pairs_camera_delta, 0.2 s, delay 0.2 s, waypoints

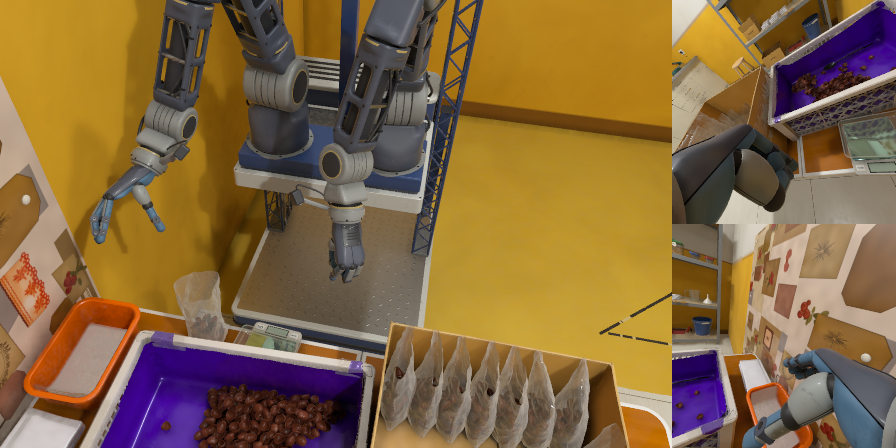R -358 14 927, 14 98 10, -87 17 -47, 81, tips 13 -10 103, 18 89 104, 3 90 105, -11 90 102. L -3 96 995, -23 65 73, -33 -76 57, 0, tips 18 -37 68, 15 -39 104, 5 -37 62, -8 -34 56. Camera 964, 2 -72 -69

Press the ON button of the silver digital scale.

R: position x=+18 y=+31 z=+47 rotation rx=+1.5 ry=-4.8 rz=-11.5 | L: position x=-93 y=+46 z=+51 rotation rx=-22.5 ry=+3.4 rz=+3.5 thumb thumb_x=+0 thumb_y=+0 thumb_z=+0 index index_x=+0 index_y=-1 index_z=+1 middle middle_x=+0 middle_y=+1 middle_z=+0 ring ring_x=+0 ring_y=+0 ring_z=+0
